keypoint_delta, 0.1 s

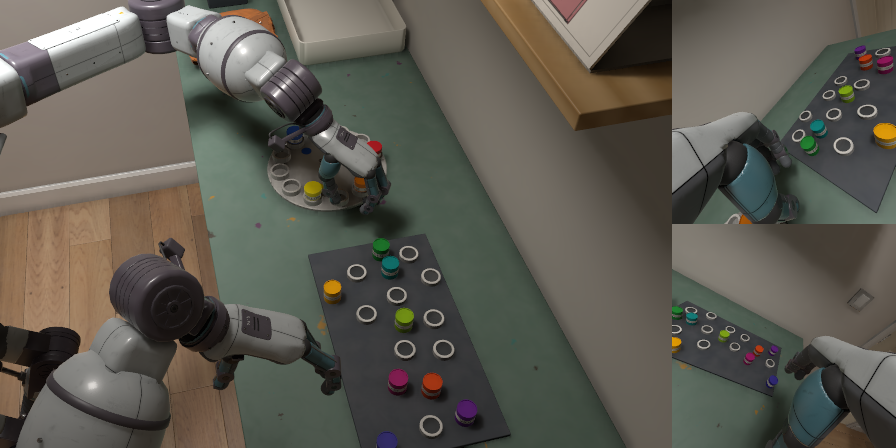R -80 862 495, 0 100 0, 100 0 6, 119, tips 21 -14 152, 30 130 154, 6 130 155. L 33 996 959, 0 100 1, -97 0 24, 40, tips 21 -28 153, 34 -88 155, 9 -88 154. Base. Camera 1088, 0 74 67, 100 0 0

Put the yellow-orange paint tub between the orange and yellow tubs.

R500499500500501500500500500 L489499449497500505503500495t500500500i500499500m500499500 B500500500
